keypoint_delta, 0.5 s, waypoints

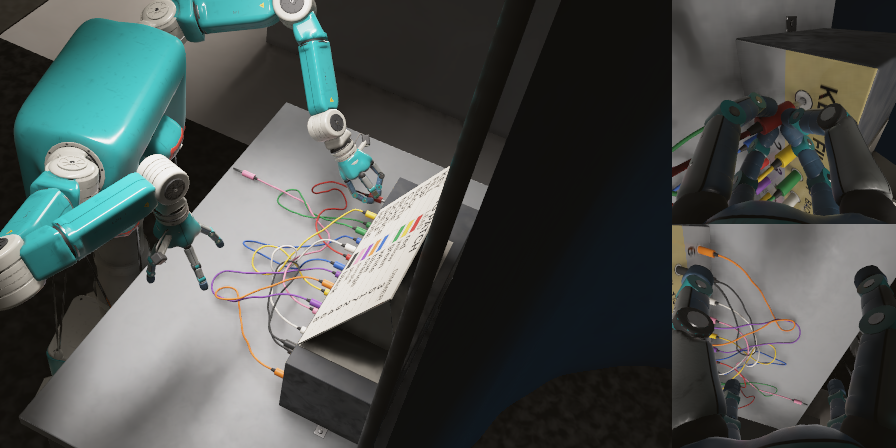R -130 1212 954, 17 98 -2, -55 11 83, 126, tips 0 -73 123, 73 0 123, 0 73 123, -73 0 123. L 277 1387 1339, 65 70 -30, 75 -50 43, 9, tips 0 6 120, 17 0 124, 0 -16 124, -5 0 118. Base. Camera 1513, 10 74 66, 99 -13 0

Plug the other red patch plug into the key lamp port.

R501500500500500499500499499t500500500i499500500m500499500 L526500489494502497507494504t500493496i476500486m500523486r510500494
